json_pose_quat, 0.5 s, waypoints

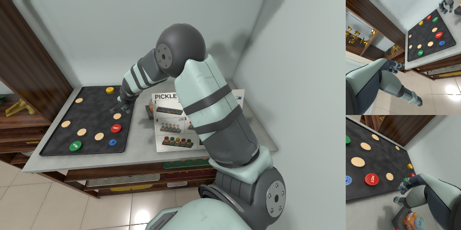R 613 -152 158, 1 1 -100, 100 3 1, 16, tips 13 25 105, 20 53 105, 5 53 105, -8 33 56. L 380 229 321, 0 0 -100, -100 0 0, 81, tips 13 10 103, 18 -89 104, 3 -89 105, -11 -90 102. Base. Head -39 49. Camera 115 -48 639, 51 -41 -75, -63 -78 0
{"right": {"position": [0.613, -0.152, 0.158], "rotation": [0.002, 0.698, 0.717, 0.008], "gripper": 0.016, "thumb": [0.013, 0.025, 0.105], "index": [0.020, 0.053, 0.105], "middle": [0.005, 0.053, 0.105], "ring": [-0.008, 0.033, 0.056]}, "left": {"position": [0.380, 0.229, 0.321], "rotation": [0.000, 0.707, -0.708, 0.000], "gripper": 0.081, "thumb": [0.013, 0.010, 0.103], "index": [0.018, -0.089, 0.104], "middle": [0.003, -0.089, 0.105], "ring": [-0.011, -0.090, 0.102]}, "base": [0.000, 0.000, 0.000], "head": [-0.676, 0.849]}

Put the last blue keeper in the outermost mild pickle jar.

{"right": {"position": [0.583, -0.020, 0.083], "rotation": [-0.001, 0.586, 0.810, 0.000], "gripper": 0.015}, "left": {"position": [0.380, 0.230, 0.321], "rotation": [0.000, 0.706, -0.708, 0.000]}, "head": [-0.674, 0.849]}
